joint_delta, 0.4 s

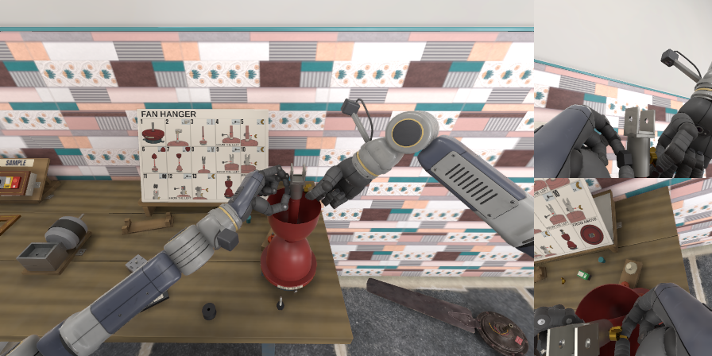R joints 44 86 -67 86 100 -81 84, 517 -82 1031, -30 79 -54, 74 -17 -65, 0, tips 18 39 106, 19 51 108, 6 45 63, -10 43 56, -22 42 51. L joints 42 48 -80 103 5 -7 81, 538 -50 1043, 34 -88 -32, -67 1 -74, 5, tips 18 -32 107, 18 -59 108, 6 -45 63, -10 -43 56, -22 -42 51. Torso joints 502. Base. Head 0 36. Camera 121 0 1379, 81 0 -59, 0 -100 0

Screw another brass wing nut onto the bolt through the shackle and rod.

R502500500500500500500503t500493500i499508500m500500502r500499502l500500501 L502501500500501501500495t500485492i503516489m500500500r500500500l500500500 B500500500
